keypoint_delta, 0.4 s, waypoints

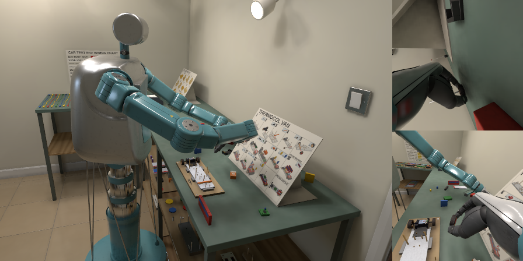R 115 486 1088, -55 82 18, 20 -8 98, 12, tips 14 28 125, 15 66 126, 7 44 67. L 341 585 1369, 72 55 43, -52 0 86, 12, tips 15 -27 124, 15 -66 126, 6 -44 72. Base. Camera 600, 1 35 94, 100 -4 0

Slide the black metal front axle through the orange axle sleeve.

R500499500502500512497502488t500506499i501493499m500500500 L485421496490535464474535484t501494499i501505499m500500496 B499500500
